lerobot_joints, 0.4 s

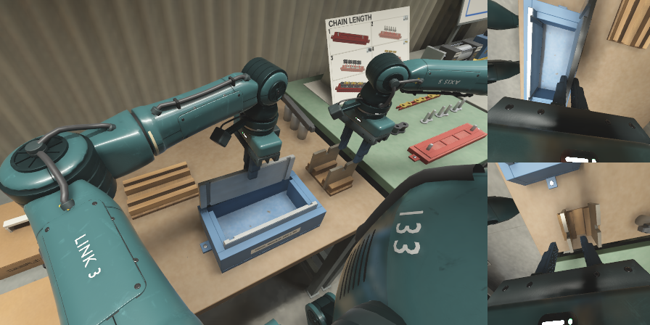R joints 82 67 -84 126 -93 91 -27, 363 -258 138, 0 0 -100, 100 -7 0, 44. L joints 89 15 -87 99 89 -97 -11, 411 11 163, 1 7 -100, 100 -7 0, 10. Torso joints 406. Base. Camera 107 212 572, 59 -36 -72, -50 -87 2
{"right_j1.pos": 81.8, "right_j2.pos": 66.6, "right_j3.pos": -83.7, "right_j4.pos": 125.6, "right_j5.pos": -93.2, "right_j6.pos": 90.7, "right_j7.pos": -27.3, "right_grip.pos": 40, "left_j1.pos": 89.1, "left_j2.pos": 15.3, "left_j3.pos": -87.1, "left_j4.pos": 98.7, "left_j5.pos": 88.6, "left_j6.pos": -96.5, "left_j7.pos": -10.8, "left_grip.pos": 9, "t1.pos": 405.7, "forward.pos": 0.0, "left.pos": 0.0, "turn_left.pos": 0.0}

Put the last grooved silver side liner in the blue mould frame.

{"right_j1.pos": 81.8, "right_j2.pos": 66.7, "right_j3.pos": -83.7, "right_j4.pos": 125.8, "right_j5.pos": -93.3, "right_j6.pos": 90.6, "right_j7.pos": -27.2, "right_grip.pos": 40, "left_j1.pos": 87.8, "left_j2.pos": 14.4, "left_j3.pos": -88.0, "left_j4.pos": 97.2, "left_j5.pos": 87.1, "left_j6.pos": -95.5, "left_j7.pos": -11.3, "left_grip.pos": 0, "t1.pos": 406.1, "forward.pos": 0.1, "left.pos": 0.0, "turn_left.pos": 0.0}
